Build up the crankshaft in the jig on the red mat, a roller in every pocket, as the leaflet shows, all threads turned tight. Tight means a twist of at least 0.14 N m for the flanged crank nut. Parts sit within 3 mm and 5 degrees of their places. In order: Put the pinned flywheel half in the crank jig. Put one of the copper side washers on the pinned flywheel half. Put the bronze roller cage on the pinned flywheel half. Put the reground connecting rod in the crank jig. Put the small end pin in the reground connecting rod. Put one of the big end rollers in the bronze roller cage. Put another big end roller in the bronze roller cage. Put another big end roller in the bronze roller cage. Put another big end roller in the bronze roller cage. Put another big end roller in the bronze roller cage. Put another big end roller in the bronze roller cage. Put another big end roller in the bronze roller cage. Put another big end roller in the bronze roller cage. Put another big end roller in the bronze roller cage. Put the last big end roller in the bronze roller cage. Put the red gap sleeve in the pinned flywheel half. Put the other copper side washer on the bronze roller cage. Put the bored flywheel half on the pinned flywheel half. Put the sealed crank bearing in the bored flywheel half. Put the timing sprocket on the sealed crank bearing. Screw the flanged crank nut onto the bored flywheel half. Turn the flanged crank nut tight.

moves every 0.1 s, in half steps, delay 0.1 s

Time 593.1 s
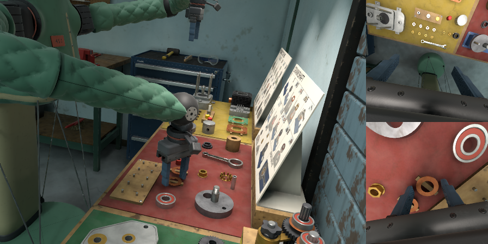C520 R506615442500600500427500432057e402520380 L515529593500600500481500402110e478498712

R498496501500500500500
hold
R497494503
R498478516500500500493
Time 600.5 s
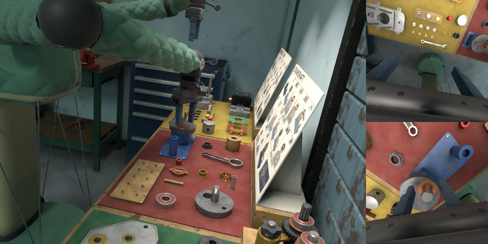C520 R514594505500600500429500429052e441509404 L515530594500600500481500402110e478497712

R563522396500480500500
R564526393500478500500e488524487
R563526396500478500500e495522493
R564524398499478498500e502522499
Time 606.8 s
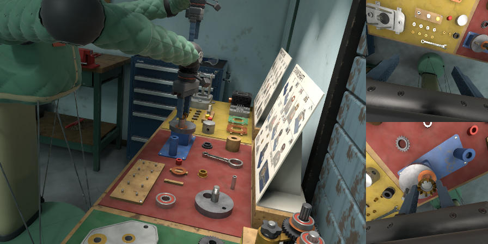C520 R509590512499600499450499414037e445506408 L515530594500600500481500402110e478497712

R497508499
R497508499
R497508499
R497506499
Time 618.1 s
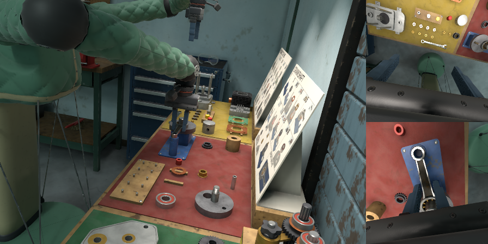C520 R507599502499600499402499521031e438509402 L515530593500600500481500402110e478497712

hold
R499484498
R502464495e502482504
R513454475502500499495
R534462445
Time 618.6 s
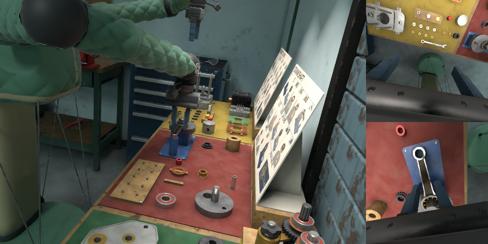C520 R508595501499600500402500521031e437505401 L515530593500600500481500402110e478497712

R553480418
R565496400
R571510393e492514492
R572516390499500498500
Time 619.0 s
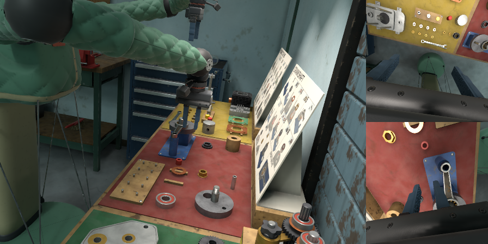C520 R520592484499600500402499521026e432507397 L515530593500600500481500402110e478497712

R573516388
R570516391
R569516396
R563518407
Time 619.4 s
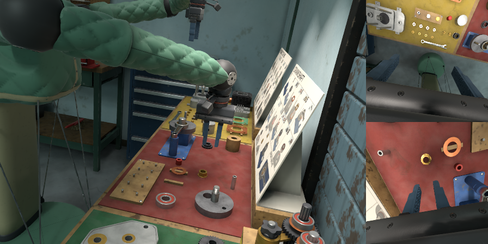C520 R535596461500600500402499521026e431511396 L515529593500600500481500402110e478497712

R555518419e527518517
R542518435
R530518453
R518518471
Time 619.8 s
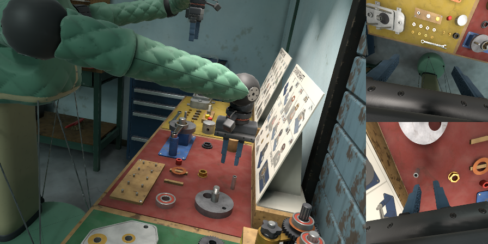C520 R547600445500600500402500521026e433513397 L515530593500600500481500402110e478498712

R509514485
R502504495
hold
hold
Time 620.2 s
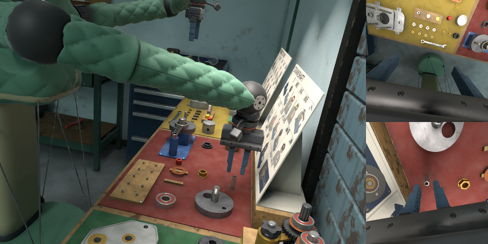C520 R549603442500600500402500521026e434515398 L515529593500600500481500402110e478498712

hold
hold
hold
R499496503
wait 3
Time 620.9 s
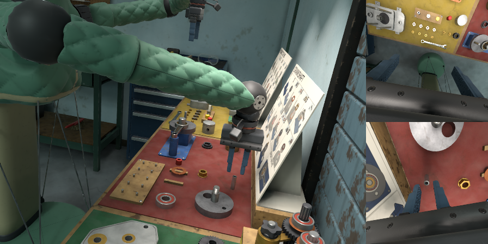C520 R549603443500600500402500521026e434515398 L515529593500600500481500402110e478498712

R498510501
R498524501
R498528501
R498520501
R498510501
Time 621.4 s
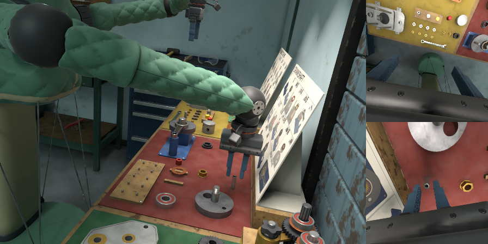C520 R549608443500600500402500521026e435517398 L515530593500600500481500402110e478498712

R496504502500500500482
hold
hold
hold
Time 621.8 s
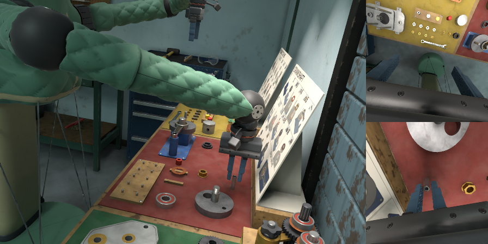C520 R549609443500600500402500521011e435518398 L515529593500600500481500402110e478498712

R496494502
R490480508500500500497
R482462518
R460450538
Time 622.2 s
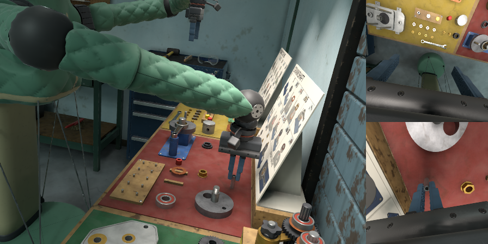C520 R548608443500600500402500521011e434517398 L515530593500600500481500402110e478498712

R439444557e486472493
R426446572
R420446578
R416452580
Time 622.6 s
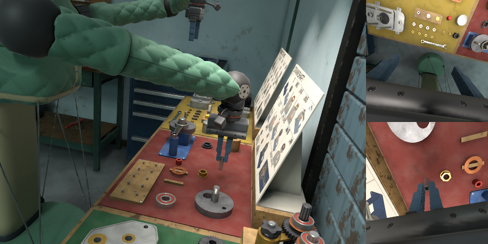C520 R538598454500600500402500521011e429511395 L515529593500600500481500402110e478497712

R421454580
R422456578e496482500
R421458576e499478503
R426464572e502480504
